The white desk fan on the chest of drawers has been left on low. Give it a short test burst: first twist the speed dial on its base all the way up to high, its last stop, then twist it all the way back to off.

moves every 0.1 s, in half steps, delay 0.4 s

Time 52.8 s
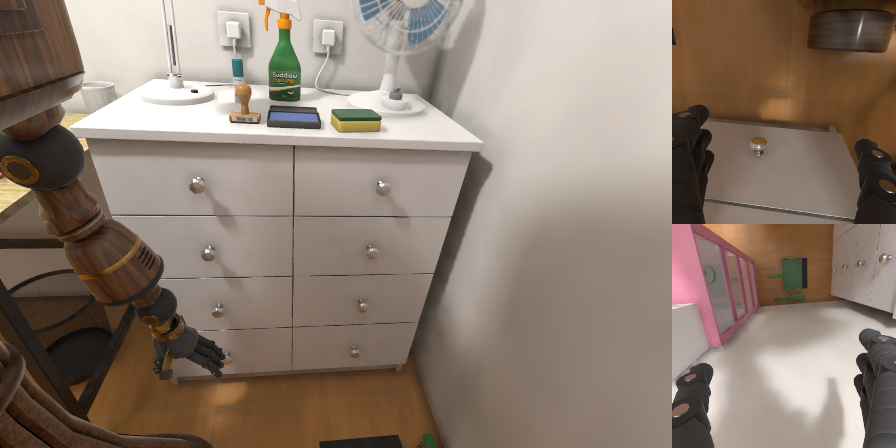C533 R575459319500600500488500599126t500425645i523574647m500574647r477574647e505428277 L426694370509599509401510491126t500575645i523426647m500426647r477426647e402553357

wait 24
Li500497499r500497499
Li500489495r500489495
Li500480489r500480489
Li500481489r500481489
Li500484489r500484489
Li500489491r500489491
Li500493494r500493494
hold
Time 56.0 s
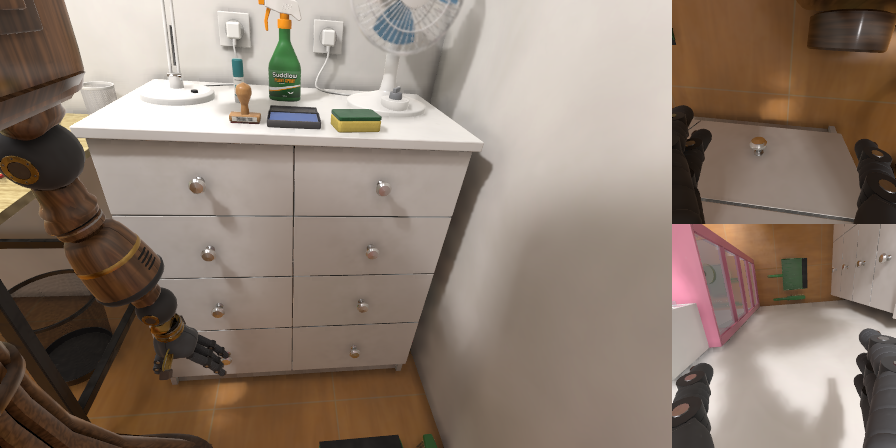C533 R575459319500600500488500599126t500425645i523574647m500574647r477574647e505428277 L426694370509599509401510491126t500575645i523412640m500426647r477412640e402553357

hold
R500496500 L500498500
R500488500e500488500 L500488500e500488500
R500476500e494464499 L500474500e502474500
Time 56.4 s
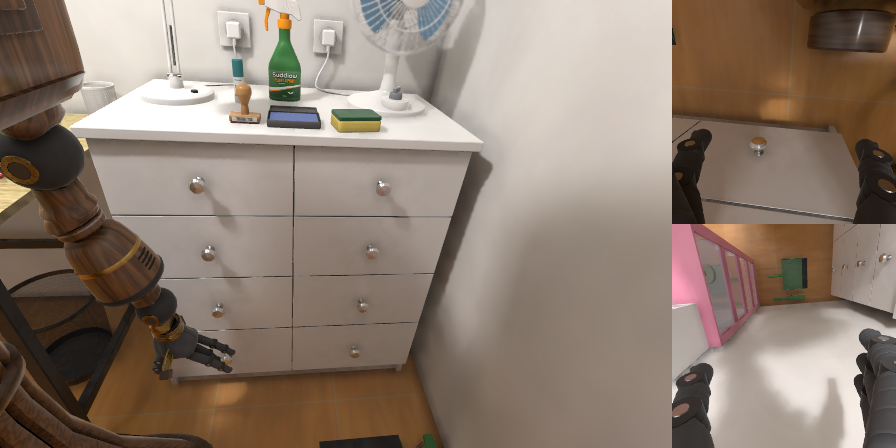C533 R575459319500600500488500599126t500425645i523574647m500574647r477574647e505428277 L426694370509599509401510491126t500576645i523399630m500426647r477399630e402553357

R498468500e498464500 L500470500e504470501
R498478500e500480500 L500480500e504480501
Re500492500 L500492500
hold
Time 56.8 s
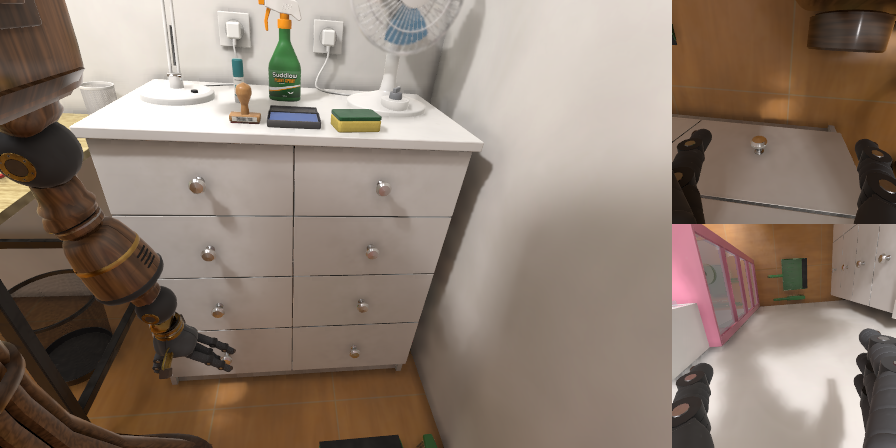C533 R576457319500600500488500599126t500425645i523574647m500574647r477574647e505427277 L426692370509599508401510491126t500576645i523398629m500426647r477398629e401552357

hold
hold
hold
L519496505500498502500t500497500m500503500
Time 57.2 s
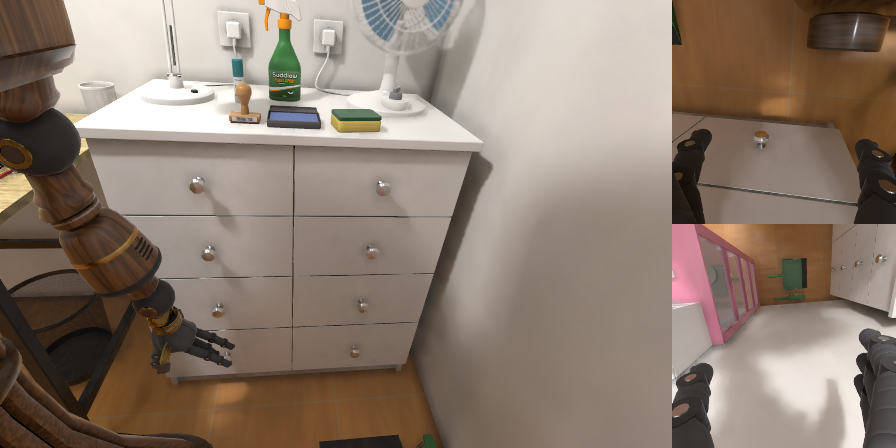C533 R575454319500600500488500599126t500425645i523574647m500574647r477574647e505422277 L426689370509599509401510491126t500576645i523398629m500426647r477398629e402548357

R500500500 L545492512499494504500t500488500m500511500
L570486516499492506500m500511500
L588480520499490508500t500490499m500510499
L604470518499490508500t500492499m500510499
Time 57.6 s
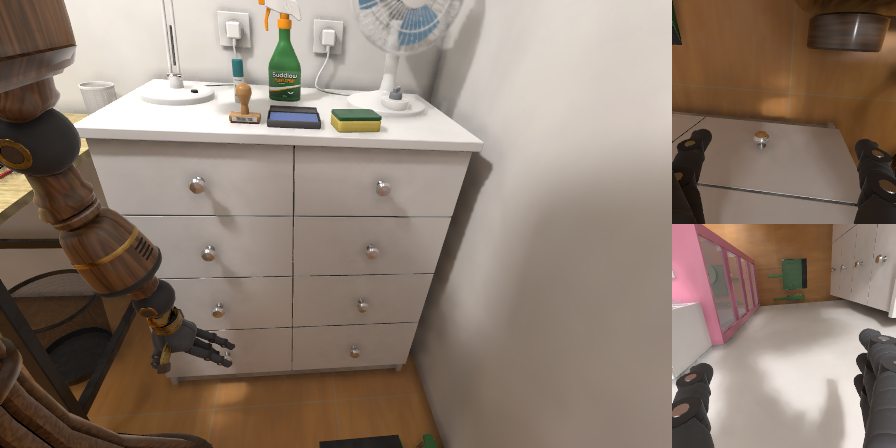C533 R575454319500600500488500599126t500425645i523574647m500574647r477574647e505422277 L426689370509599508401509491126t500575645i523398629m500427647r477398629e402548357

L613460514499492508500t500493500m500511500
L614452508499494508500t500494500m500512500
L613446506501496508500t500494500m500512500
L609438503503498509500t500493500m500512500
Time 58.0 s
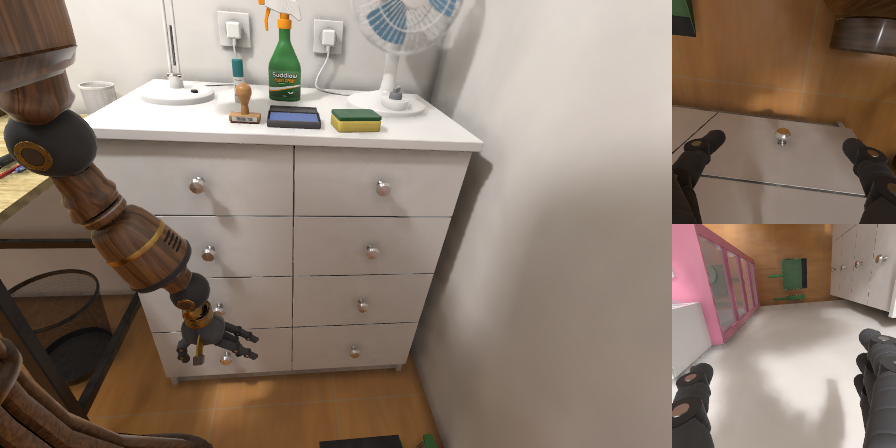C533 R575454319500600500488500599126t500425645i523574647m500574647r477574647e505422277 L443685374504600508401505484105t500563645i523398629m500440647r477398629e407548358

L605432502503500509500t500492500m500512500
L601428502505502507500t500491500m500512500
L597424501507502505500t500491500m500511500
L594418498509504506500t500491500m500505500
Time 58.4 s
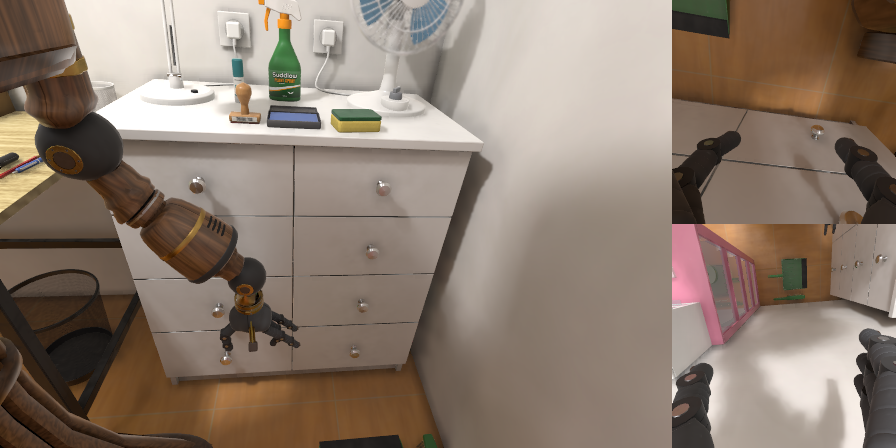C533 R575454319500600500488500599126t500425645i523574647m500574647r477574647e505422277 L468674375497600508402499480083t500556645i523398629m500455646r477398629e415549359

L589414500511506506500t500491500m500504500
L583410501513504504500t500491500
L579406502516504503500t500489500
L575402503518504503500t500497499m500506499
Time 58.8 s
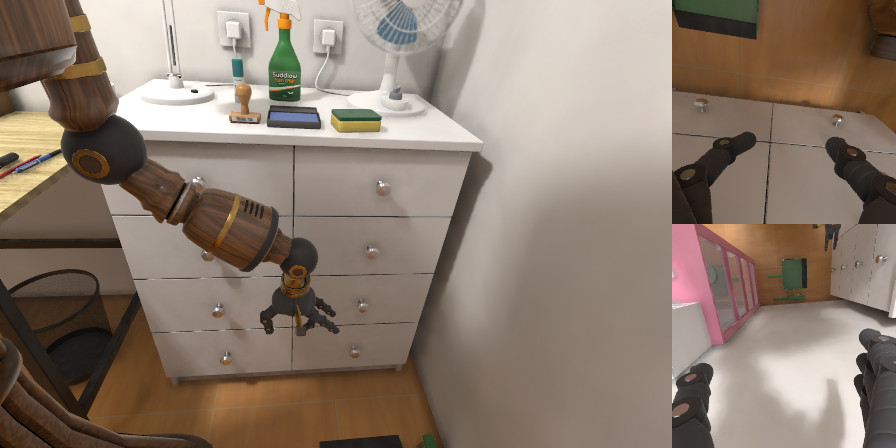C533 R575454319500600500488500599126t500425645i523574647m500574647r477574647e505422277 L490658376493599512402495481061t500547645i523398629m500468647r477398629e424550358

L570398504518504503500t500487497i500503503m500521494r500503503
L564394505520504502500t500497500i500499500m500501500r500499500
L560392505522502502500t500489498i500503502m500509498r500503502
L555392508524500502500t500500501i500499499m500489503r500499499
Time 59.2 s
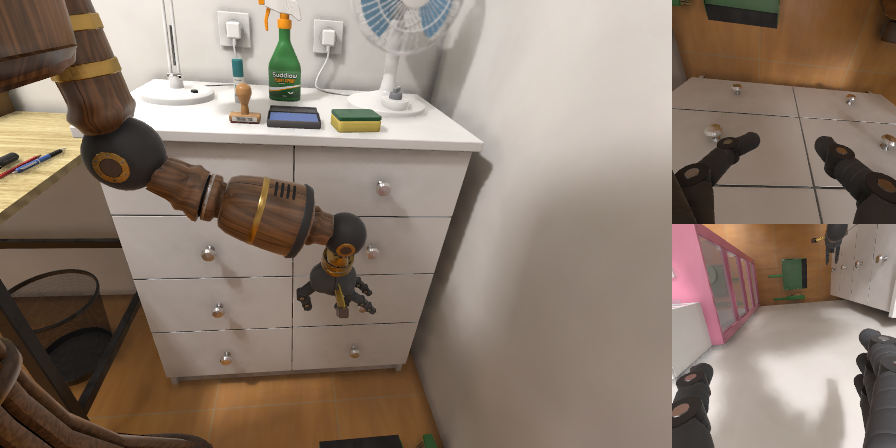C533 R575454319500600500488500599126t500425645i523574647m500574647r477574647e505422277 L508637376491597523401494484048t500536645i523398629m500471647r477398629e434549354

L551390509526498503500i500498498r500498498
L545386510526498501500i500497498r500497498
L537398511522498500500i500496496r500496496
L519442505514498500500i500498498r500498498
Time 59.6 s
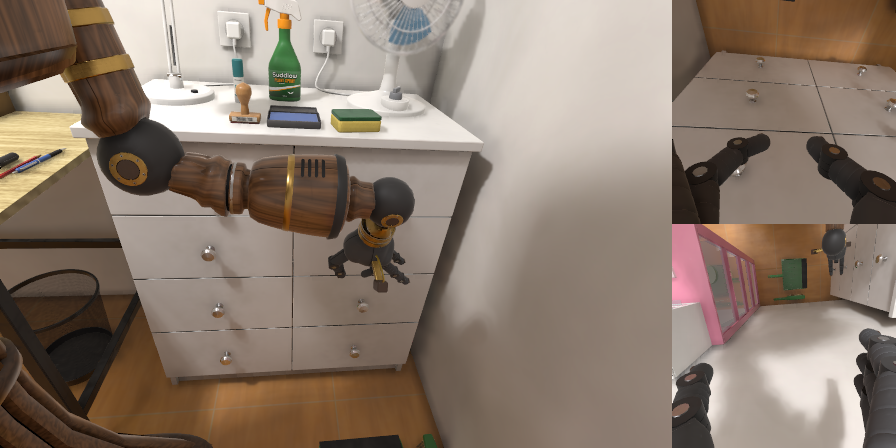C533 R575454319500600500488500599126t500425645i523574647m500574647r477574647e505422277 L523613377490592538401495485029t500528644i523400632m500481645r477400632e443547348

hold
L500500500
hold
hold
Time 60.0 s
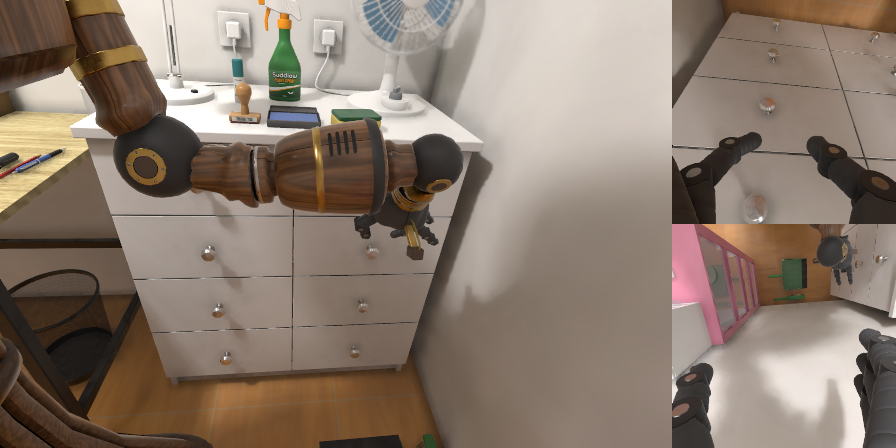C533 R576454319500600500488500599126t500425645i523574647m500574647r477574647e505422277 L532590380489584553401498483041t500530645i523398630m500472647r477398630e452544342

hold
hold
hold
hold
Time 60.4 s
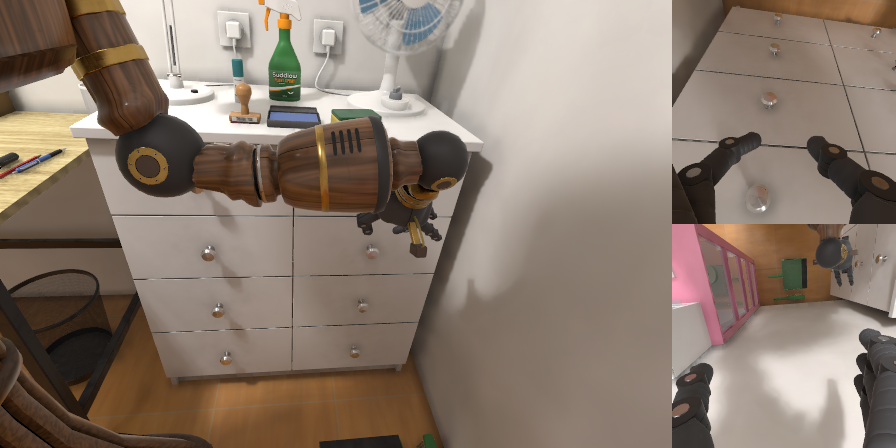C533 R575454319500600500488500599126t500425645i523574647m500574647r477574647e505422277 L532590380489584554401498483041t500530645i523398629m500472647r477398629e453544341

hold
hold
hold
hold
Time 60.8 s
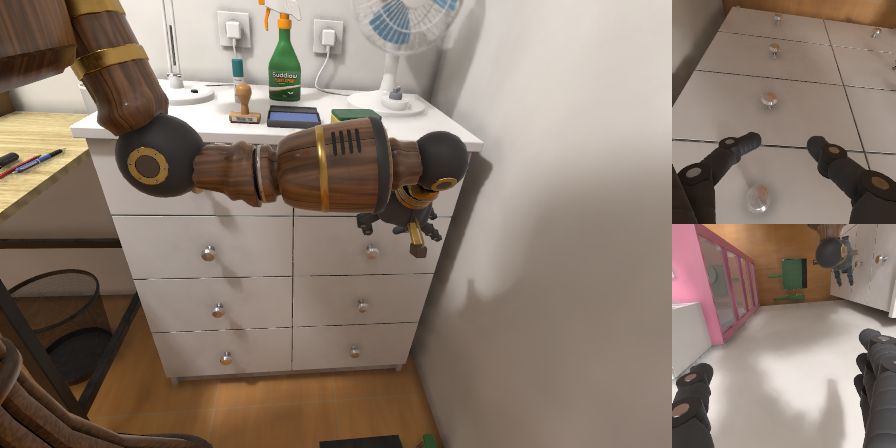C533 R575454319500600500488500599126t500425645i523574647m500574647r477574647e505422277 L532590380489584554401498483041t500530645i523398629m500472647r477398629e453544341

hold
hold
hold
hold
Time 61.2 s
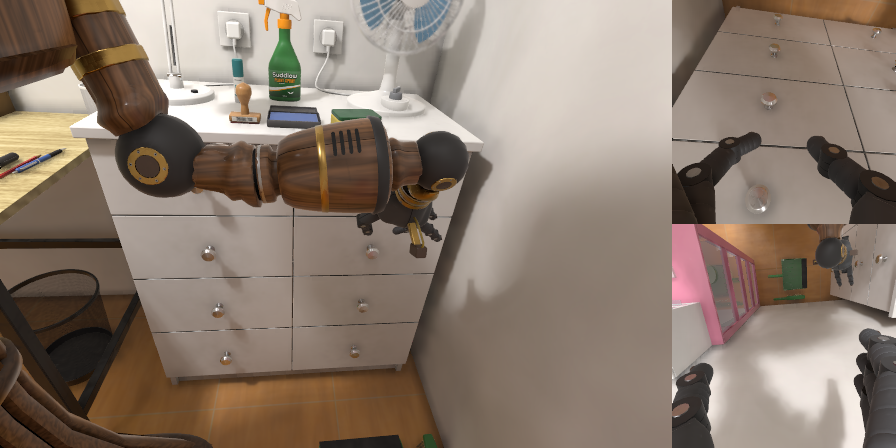C533 R575454319500600500488500599126t500425645i523574647m500574647r477574647e505422277 L532590380489584554401498483041t500530645i523398629m500472647r477398629e453544341

hold
hold
hold
hold
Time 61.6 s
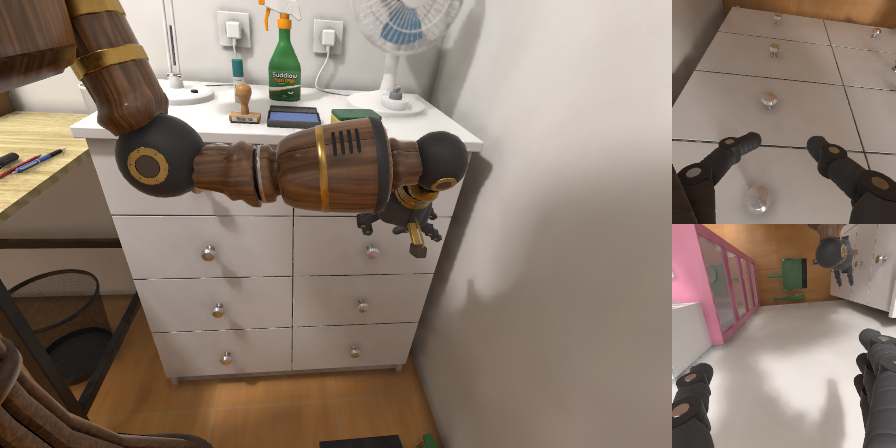C533 R575454319500600500488500599126t500425645i523574647m500574647r477574647e505422277 L532590380489584554401498483041t500530645i523398629m500472647r477398629e453544341

hold
hold
hold
hold
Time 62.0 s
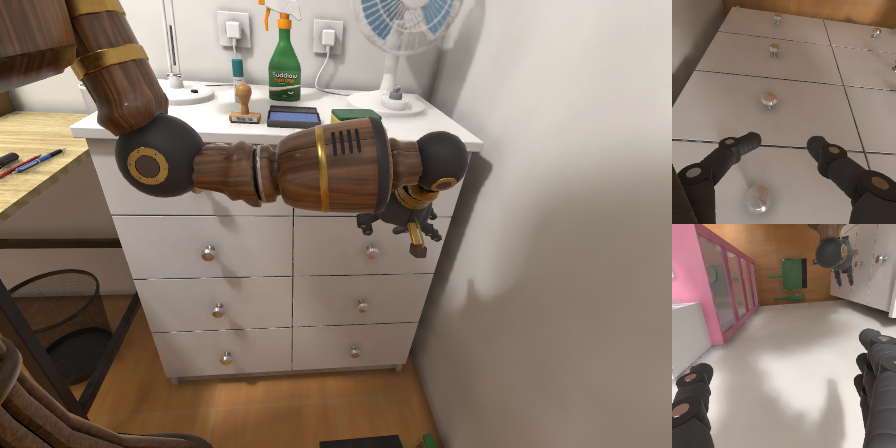C533 R575454319500600500488500599126t500425645i523574647m500574647r477574647e505422277 L532590380489584554401498483041t500530645i523398629m500472647r477398629e453544341

hold
hold
hold
hold
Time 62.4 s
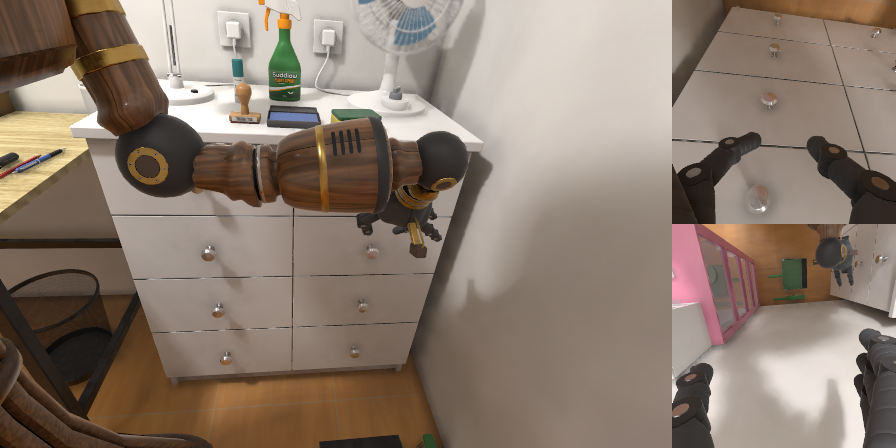C533 R575454319500600500488500599126t500425645i523574647m500574647r477574647e505422277 L532590380489584554401498483041t500530645i523398629m500472647r477398629e453544341

hold
hold
hold
hold
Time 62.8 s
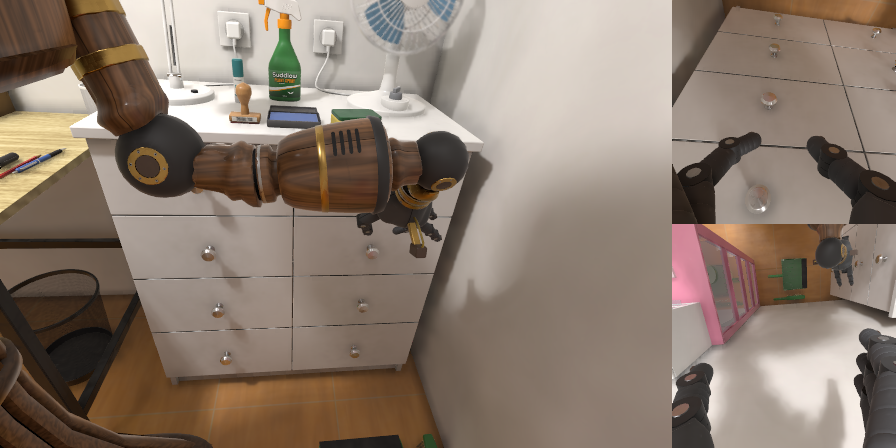C533 R575454319500600500488500599126t500425645i523574647m500574647r477574647e505422277 L532590380489584554401498483041t500530645i523398629m500472647r477398629e453544341

hold
hold
hold
hold
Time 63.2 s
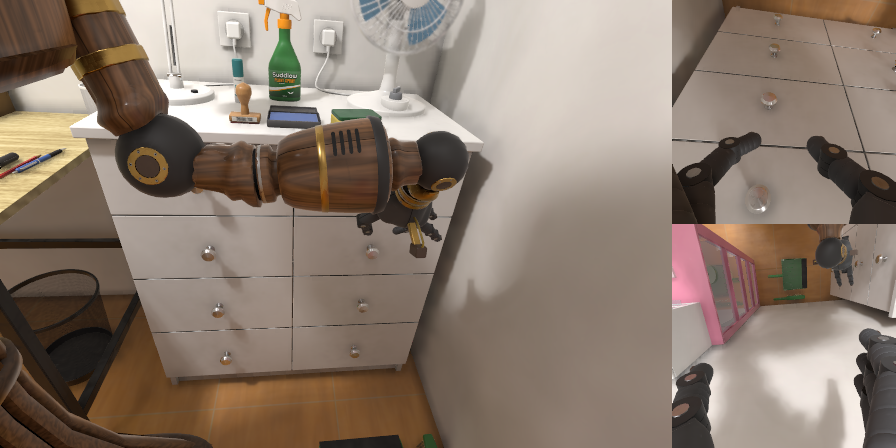C533 R575454319500600500488500599126t500425645i523574647m500574647r477574647e505422277 L532590380489584554401498483041t500530645i523398629m500472647r477398629e453544341

hold
hold
hold
hold
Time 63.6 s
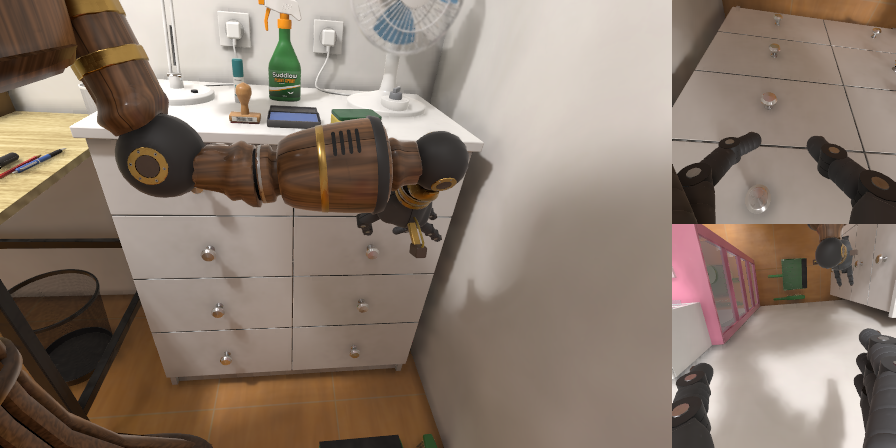C533 R575454319500600500488500599126t500425645i523574647m500574647r477574647e505422277 L532590380489584554401498483041t500530645i523398629m500472647r477398629e453544341

hold
hold
hold
hold
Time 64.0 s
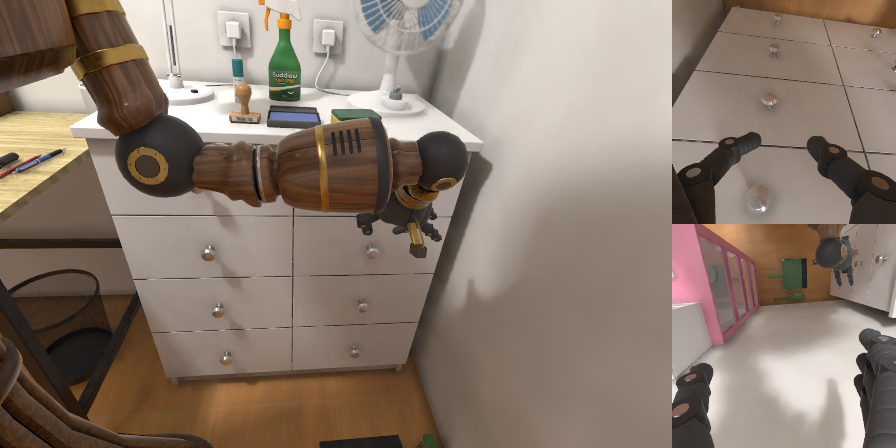C533 R575454319500600500488500599126t500425645i523574647m500574647r477574647e505422277 L532590380489584554401498483041t500530645i523398629m500472647r477398629e453544341

hold
hold
hold
hold
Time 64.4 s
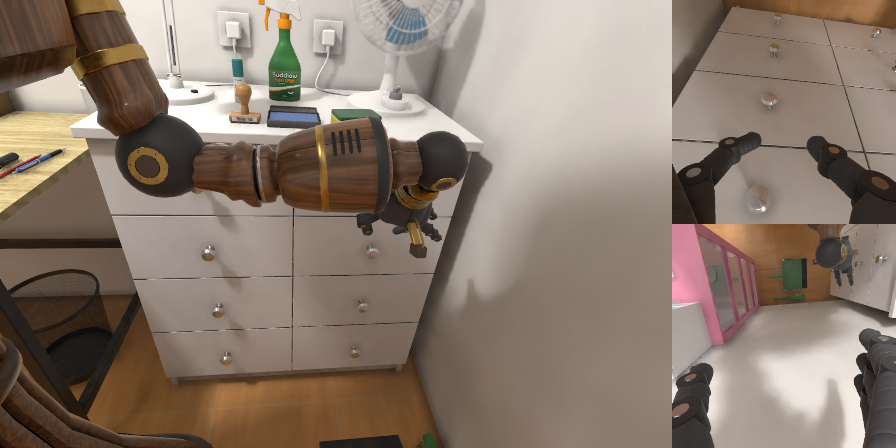C533 R575454319500600500488500599126t500425645i523574647m500574647r477574647e505422277 L532590380489584554401498483041t500530645i523398629m500472647r477398629e453544341

hold
hold
hold
hold
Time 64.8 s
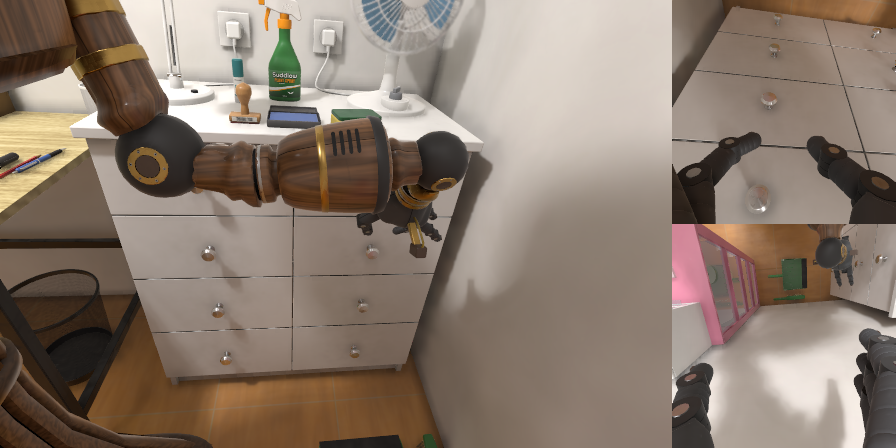C533 R575454319500600500488500599126t500425645i523574647m500574647r477574647e505422277 L532590380489584554401498483041t500530645i523398629m500472647r477398629e453544341

hold
hold
hold
hold
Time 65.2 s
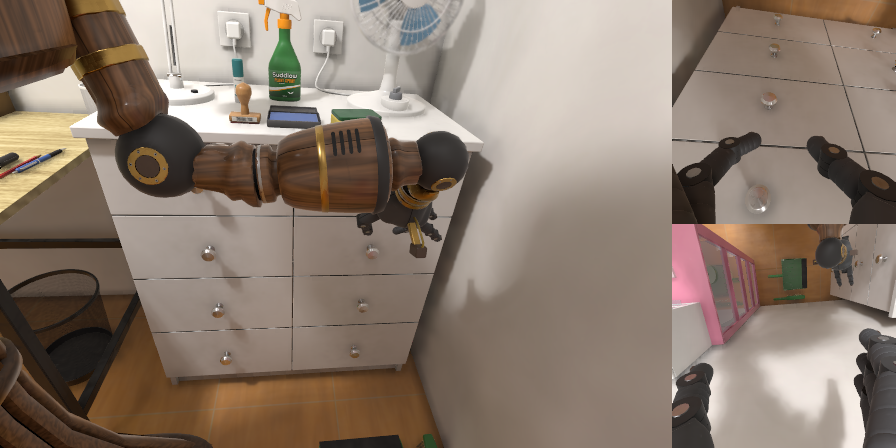C533 R575454319500600500488500599126t500425645i523574647m500574647r477574647e505422277 L532590380489584554401498483041t500530645i523398629m500472647r477398629e453544341

hold
hold
hold
hold
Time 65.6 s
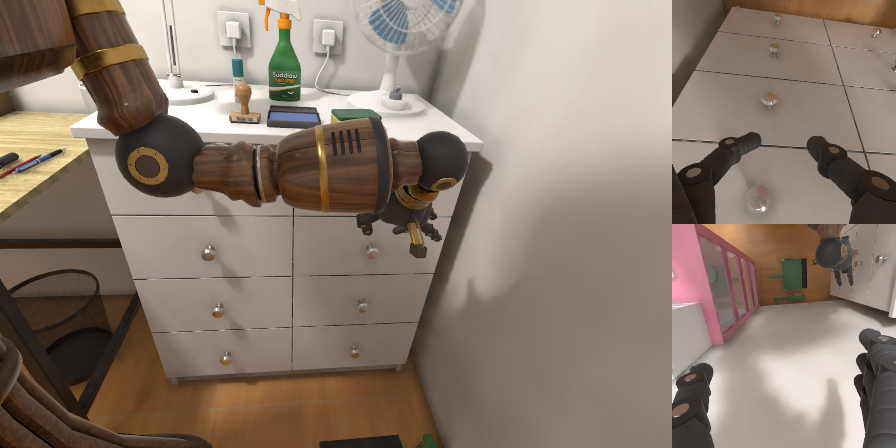C533 R575454319500600500488500599126t500425645i523574647m500574647r477574647e505422277 L532590380489584554401498483041t500530645i523398629m500472647r477398629e453544341

hold
hold
hold
hold
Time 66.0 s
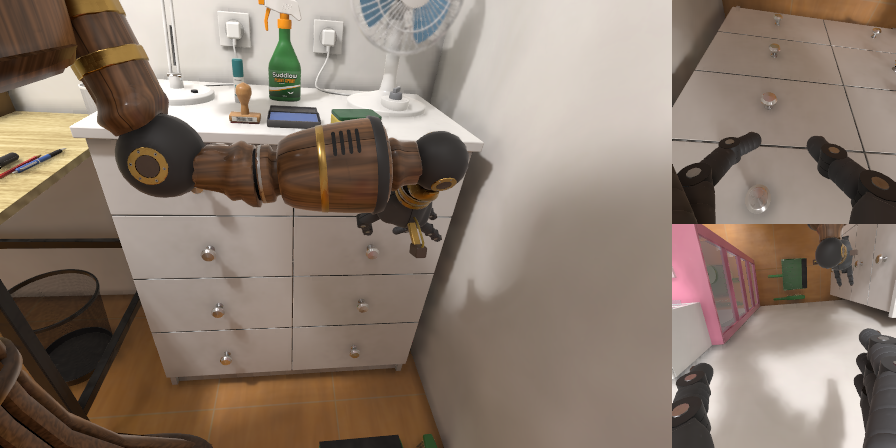C533 R575454319500600500488500599126t500425645i523574647m500574647r477574647e505422277 L532590380489584554401498483041t500530645i523398629m500472647r477398629e453544341

hold
hold
hold
hold
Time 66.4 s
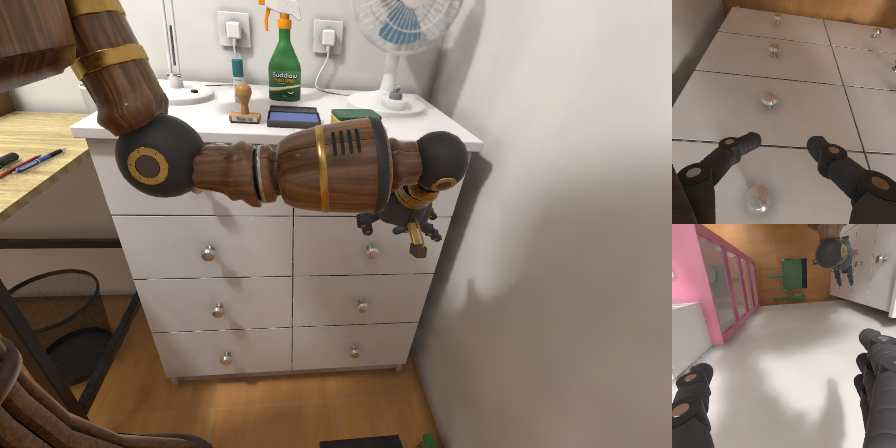C533 R575454319500600500488500599126t500425645i523574647m500574647r477574647e505422277 L532590380489584554401498483041t500530645i523398629m500472647r477398629e453544341

hold
hold
hold
hold
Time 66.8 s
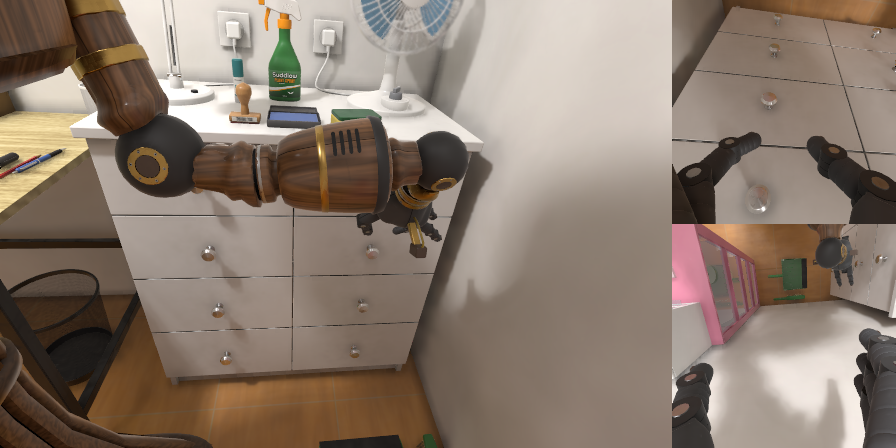C533 R575454319500600500488500599126t500425645i523574647m500574647r477574647e505422277 L532590380489584554401498483041t500530645i523398629m500472647r477398629e453544341

hold
hold
hold
hold
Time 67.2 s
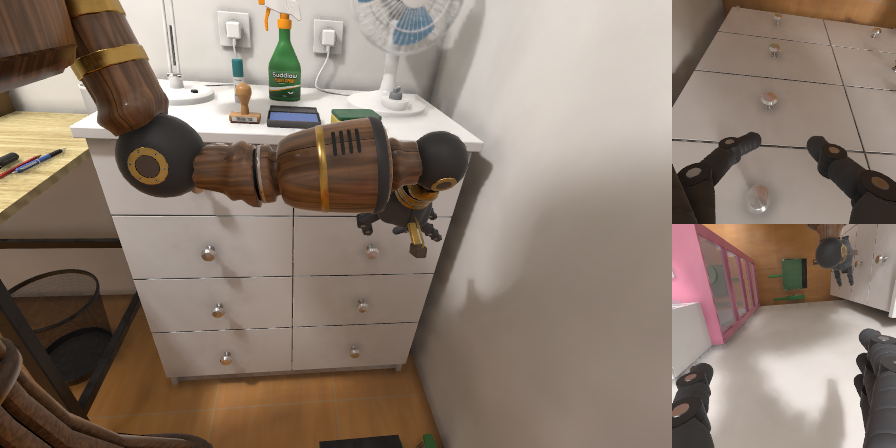C533 R575454319500600500488500599126t500425645i523574647m500574647r477574647e505422277 L532590380489584554401498483041t500530645i523398629m500472647r477398629e453544341

hold
hold
hold
hold
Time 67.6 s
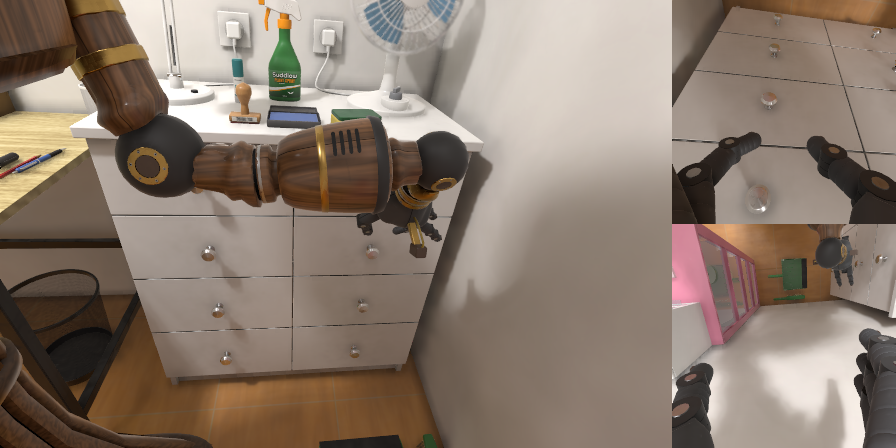C533 R575454319500600500488500599126t500425645i523574647m500574647r477574647e505422277 L532590380489584554401498483041t500530645i523398629m500472647r477398629e453544341

hold
hold
hold
hold
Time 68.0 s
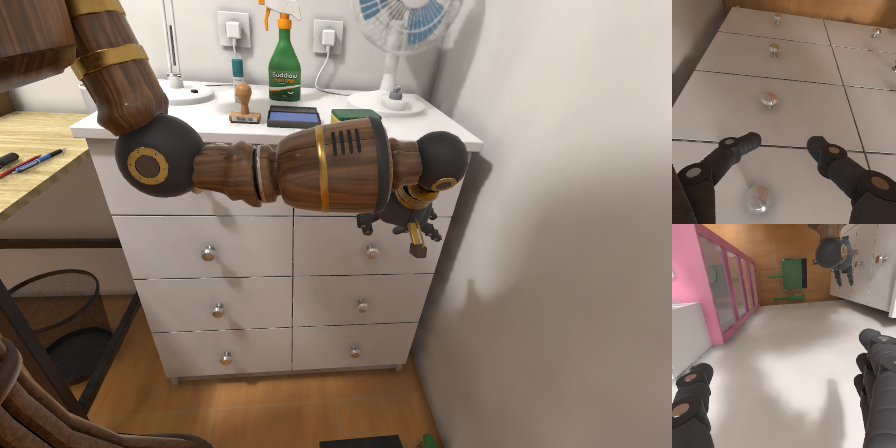C533 R575454319500600500488500599126t500425645i523574647m500574647r477574647e505422277 L532590380489584554401498483041t500530645i523398629m500472647r477398629e453544341

L509484506498500500500
L522464512494500497500
L533442518493502493500
L539426523494502491500
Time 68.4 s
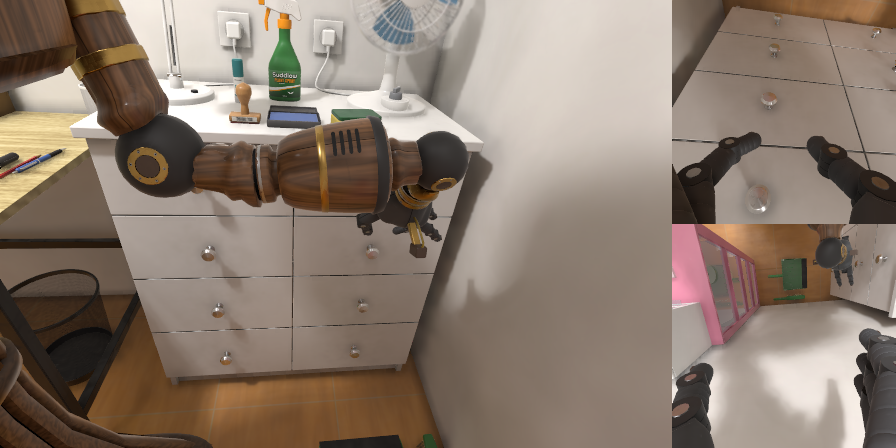C533 R575454319500600500488500599126t500425645i523574647m500574647r477574647e505422277 L532590380489584554401498483041t500530645i523398629m500472647r477398629e453544341

L541410530494502491500
L540400536495504491500
L533398542500502490500
L524400549506500491500
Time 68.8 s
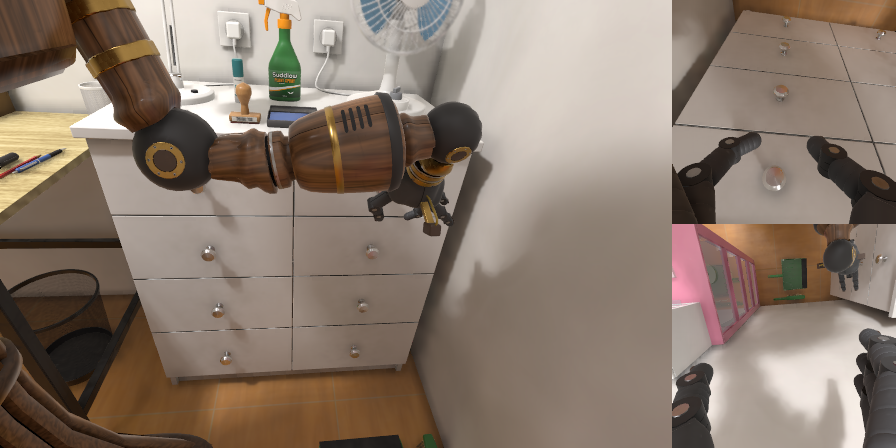C533 R576454319500600500488500599126t500425645i523574647m500574647r477574647e505422277 L537581383493586551401501484041t500530645i523398629m500472647r477398629e456542344

L517408564513496494500
L514422580521490498500
L516440592524484504500
L519454601525482510500
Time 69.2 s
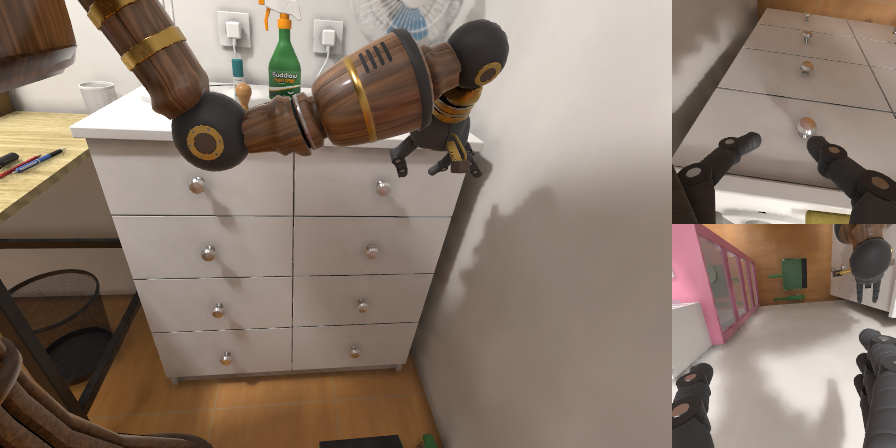C533 R576454319500600500488500599126t500425645i523574647m500574647r477574647e505422277 L546559391500587549401508486041t500530645i523398629m500472647r477398629e465539352

L520462605520480514500
L518464605514480515500
L511464599508480514500
L505466588504482511500
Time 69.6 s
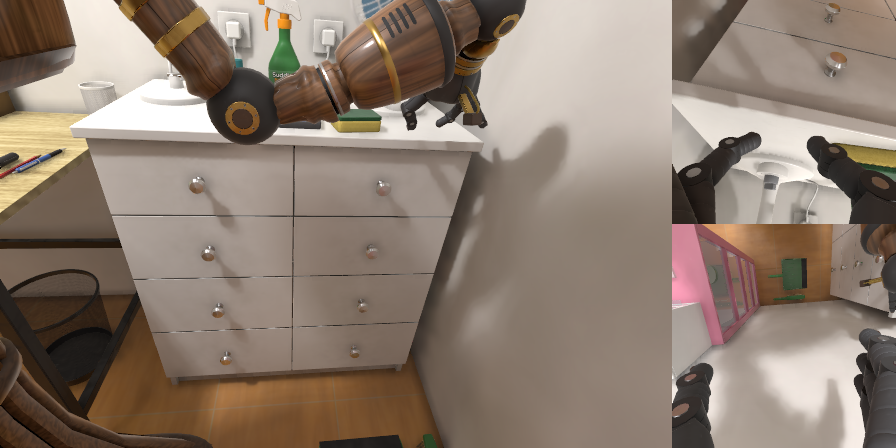C533 R575454319500600500488500599126t500425645i523574647m500574647r477574647e505422277 L549543410494579562403510478041t500530645i523398629m500472647r477398629e473533362

L499468573501484508500
L495472560499486506500
L494478544497490506500
L493484529497494504500
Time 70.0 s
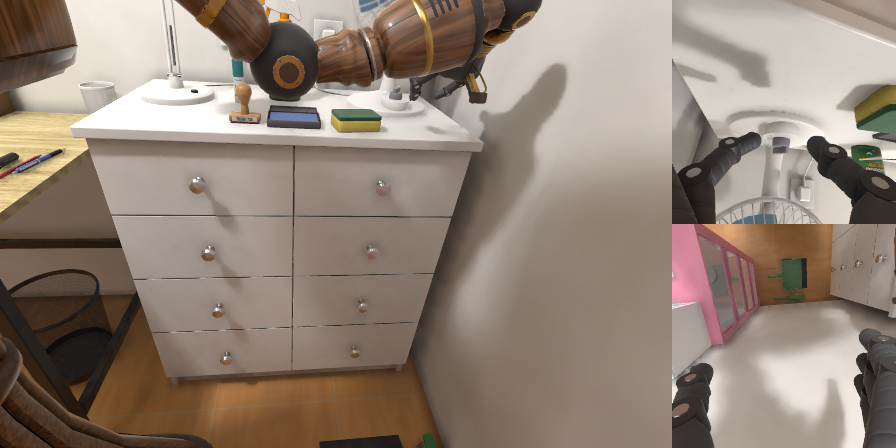C533 R576454319500600500488500599126t500425645i523574647m500574647r477574647e505422277 L553535433476571566407502464041t500530645i523398629m500472647r477398629e485519375

L496492513498496500500
hold
L500498500500500500500
hold
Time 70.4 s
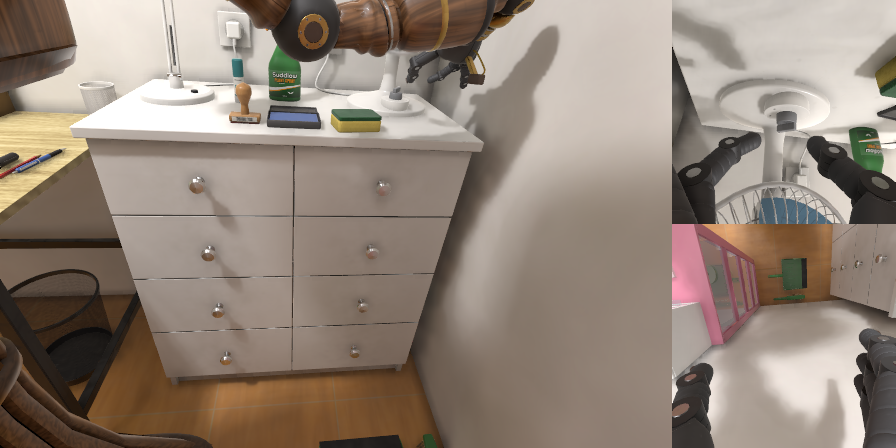C533 R576454319500600500488500599126t500425645i523574647m500574647r477574647e505422277 L552530445466570562411496455041t500530645i523398629m500472647r477398629e491507383

hold
hold
hold
hold
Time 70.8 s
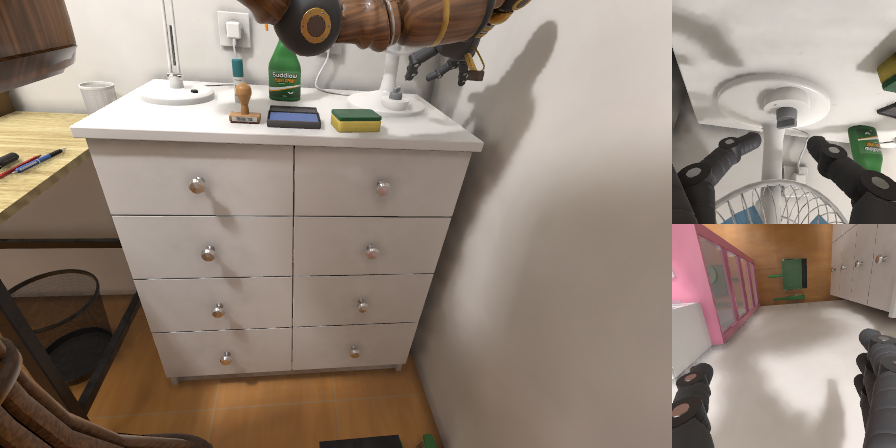C533 R575454319500600500488500599126t500425645i523574647m500574647r477574647e505422277 L551529446465571561411496454041t500530645i523398629m500472647r477398629e492506385

hold
hold
hold
hold
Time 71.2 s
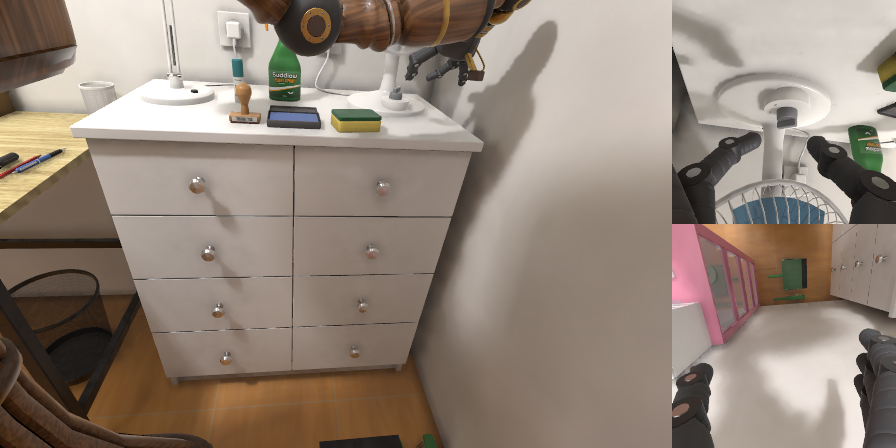C533 R575454319500600500488500599126t500425645i523574647m500574647r477574647e505422277 L551529446465571561411496454041t500530645i523398629m500472647r477398629e492506385

hold
hold
hold
hold
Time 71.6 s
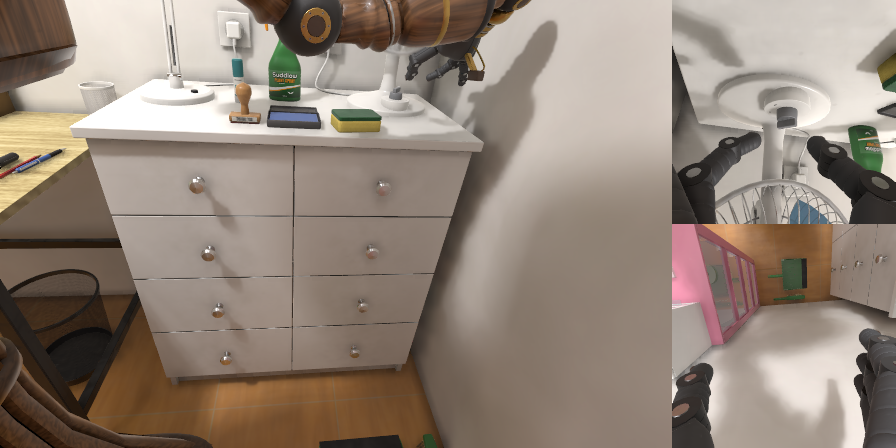C533 R576454319500600500488500599126t500425645i523574647m500574647r477574647e505422277 L551529446465571561411496454041t500530645i523398629m500472647r477398629e492506385

hold
hold
hold
hold
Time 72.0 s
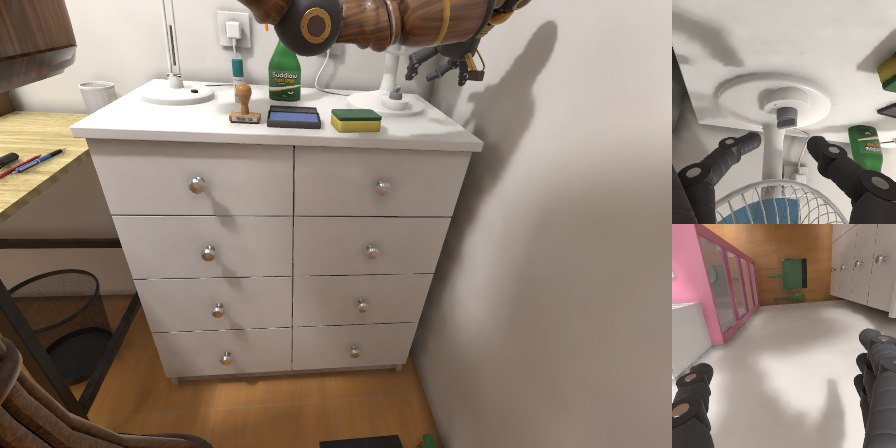C533 R576454319500600500488500599126t500425645i523574647m500574647r477574647e505422277 L551529446465571561411496454041t500530645i523398629m500472647r477398629e492506385

hold
hold
hold
hold
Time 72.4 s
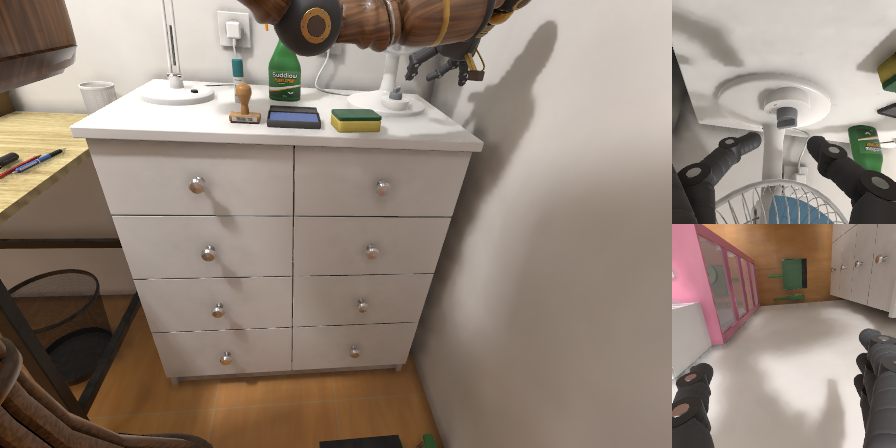C533 R575454319500600500488500599126t500425645i523574647m500574647r477574647e505422277 L551529446465571561411496454041t500530645i523398629m500472647r477398629e492506385

hold
hold
hold
hold
